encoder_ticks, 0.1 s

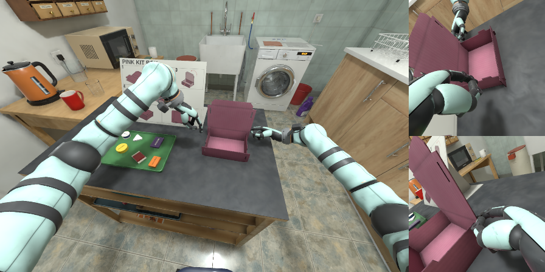R joints 52 48 -27 70 138 -68 31, 611 -172 46, -33 88 -34, 94 29 -16, 0, tips 28 66 79, 24 92 102, 4 33 54. L joints 80 35 -34 77 116 -117 21, 588 87 116, -16 20 -97, -35 91 24, 0, tips 28 -66 79, 24 -92 102, 4 -33 54. Torso joints 157. Base. Head 2 31. Camera 210 3 470, 70 4 -71, 4 -100 -1
2635,2596,1741,2849,3612,1273,2401,0,28,66,79,24,92,102,4,33,54,2962,2447,1660,2926,3365,722,2284,0,28,-66,79,24,-92,102,4,-33,54,157,0,0,2048,2075,2405

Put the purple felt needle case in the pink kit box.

2634,2594,1740,2846,3613,1272,2399,0,28,65,80,24,92,102,4,33,55,2918,2471,1724,2903,3404,699,2135,0,27,-66,79,24,-93,101,5,-33,54,158,0,0,2048,2075,2405
